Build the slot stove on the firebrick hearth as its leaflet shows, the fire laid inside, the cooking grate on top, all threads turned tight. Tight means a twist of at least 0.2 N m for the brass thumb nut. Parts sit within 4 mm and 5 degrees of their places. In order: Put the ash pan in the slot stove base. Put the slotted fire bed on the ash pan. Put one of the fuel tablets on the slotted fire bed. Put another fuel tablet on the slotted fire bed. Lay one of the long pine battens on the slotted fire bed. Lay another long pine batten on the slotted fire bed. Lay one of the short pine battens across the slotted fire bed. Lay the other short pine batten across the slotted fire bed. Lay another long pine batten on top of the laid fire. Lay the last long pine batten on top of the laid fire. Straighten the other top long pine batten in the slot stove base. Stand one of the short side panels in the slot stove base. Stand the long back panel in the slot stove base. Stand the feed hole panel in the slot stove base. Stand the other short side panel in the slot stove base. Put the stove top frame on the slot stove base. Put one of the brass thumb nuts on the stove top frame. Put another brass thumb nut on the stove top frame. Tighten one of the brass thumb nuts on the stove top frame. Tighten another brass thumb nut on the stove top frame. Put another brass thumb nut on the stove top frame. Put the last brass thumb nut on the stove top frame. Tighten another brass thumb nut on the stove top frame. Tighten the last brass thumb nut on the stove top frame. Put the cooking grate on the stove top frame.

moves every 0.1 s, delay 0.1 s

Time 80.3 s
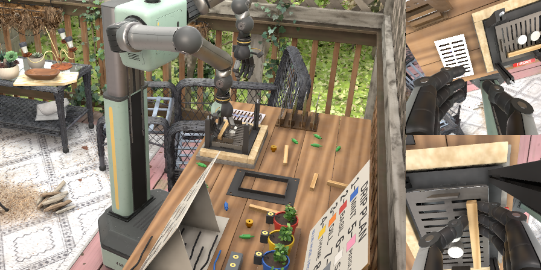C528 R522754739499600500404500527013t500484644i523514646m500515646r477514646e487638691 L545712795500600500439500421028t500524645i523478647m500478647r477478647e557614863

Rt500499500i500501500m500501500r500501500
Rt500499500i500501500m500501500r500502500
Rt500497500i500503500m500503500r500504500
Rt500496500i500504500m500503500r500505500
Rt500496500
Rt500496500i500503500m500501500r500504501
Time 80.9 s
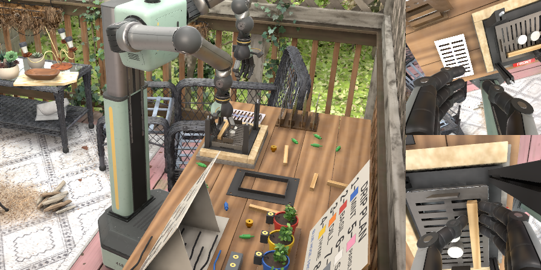C528 R522754739500600500404500527019t500481644i523517646m500518646r477518646e487638691 L545712795500600500439500421028t500524645i523478647m500478647r477478647e557614863

hold
R499498500i500502500
R499484500t500499500i500499500
R499468500t500501500i500499500
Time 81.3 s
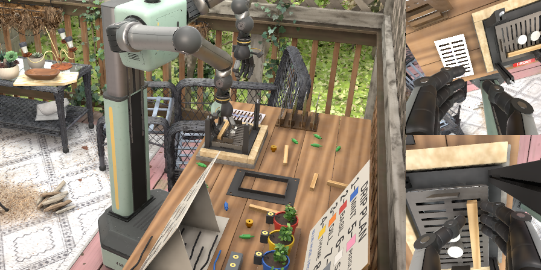C528 R522752739499600500404499527022t500478644i523520646m500518646r477520647e486636691 L546712795500600500439500421028t500524645i523478647m500478647r477478647e557614863

R498455500i500499500m500501500r500499500e488469498
R498448500500501500500t500500501i500501501m500501501r500499500e485465499
R498445494500502500500e480465496
R497449485500505500500i500501500m500501501
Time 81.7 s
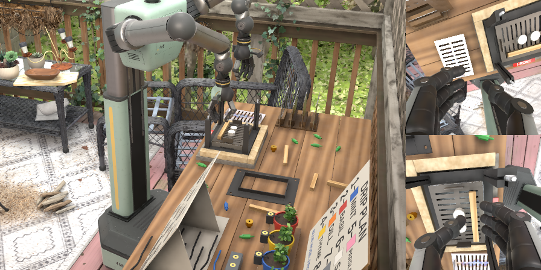C528 R522731738500600500404500529023t500479645i523520647m500519646r477520647e479622690 L545712796500600500439500421028t500524645i523478647m500478647r477478647e557614863

R495464469500510501500
R494481455500514501500t500499500i500501500m500502500r500502500
R493495447500516500500t500498500i500502500m500502500
R491505445500517500500e471507477
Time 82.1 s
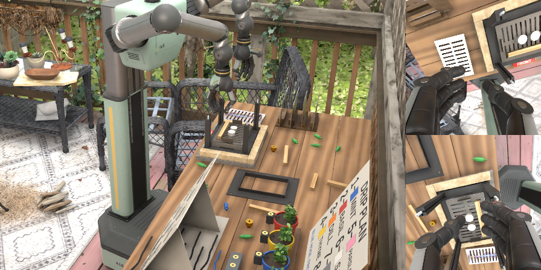C528 R520720724500600500410500543025t500478645i523520647m500520647r477520647e469617684 L545712796500600500439500421028t500524645i523478647m500478647r477478647e557614863

R489510447500517500500e472510479
R487510449500517500500e472511481
R482510449499518500500e470512481
R479510450499518500500e469512482
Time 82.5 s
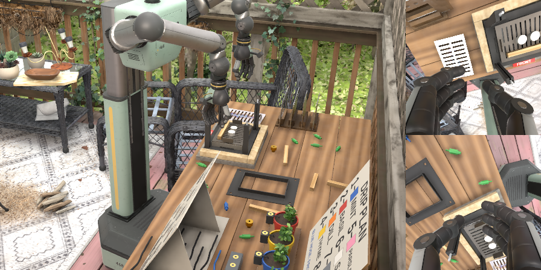C528 R515725701499600501424499565028t500476645i523522647m500521647r477522647e456621674 L545712795500600500439500421028t500524645i523478647m500478647r477478647e557615864

R474511452499518500500e467513483
R470511455500517500500e464513485
R467510457500517500500e462513487
R464510459499518500500e461514489
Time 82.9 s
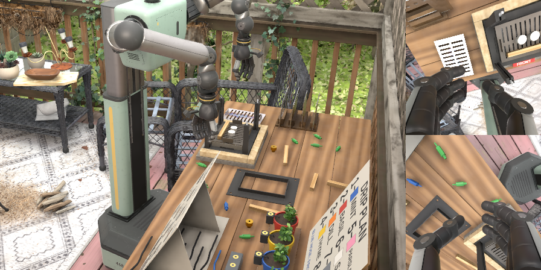C528 R504730681500600501444499583028t500476645i523522647m500522647r477522647e440627666 L545712795500600500439500421028t500524645i523478647m500478647r477478647e557614863

R462510461499518500500e462513492
R463510464499516500500e463515494
R468512469499514500500e470521495
R474516475500512500500e476522496
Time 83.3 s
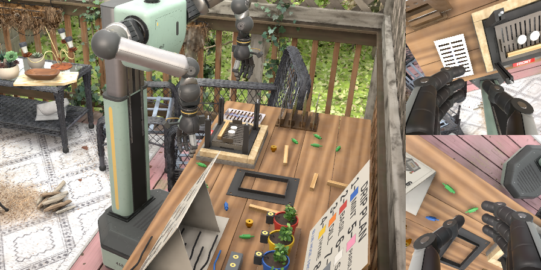C528 R487736662500600500469500595028t500476645i523522647m500522647r477522647e419636662 L545712795500600500439500421028t500524645i523478647m500478647r477478647e557615864

R485517485e491514498
R495515495499502500500e500511498
R499509501
hold
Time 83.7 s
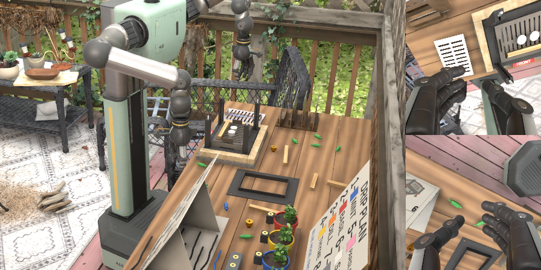C528 R483742658500600500475500597028t500476645i523522647m500522647r477522647e416641661 L545712795500600500439500421028t500524645i523478647m500478647r477478647e557614863

R500499502500500500500
R499498501
hold
hold
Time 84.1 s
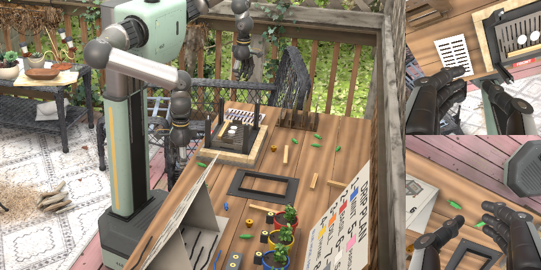C528 R483742658500600500475500597028t500476645i523522647m500522647r477522647e416641661 L545712795500600500439500421028t500524645i523478647m500478647r477478647e558614863

hold
R500499502
hold
R500499502
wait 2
